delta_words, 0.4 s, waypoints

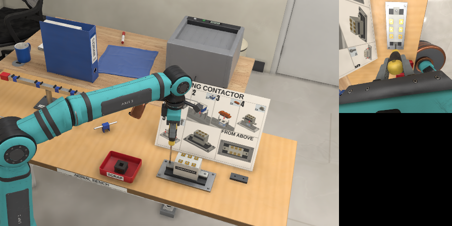R 68 1015 1151, 0 100 0, -7 0 -100, 31. Camera 1230, 4 63 78, 100 -6 0

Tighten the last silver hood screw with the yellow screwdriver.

R down 2 near 1 cw 62 close 9
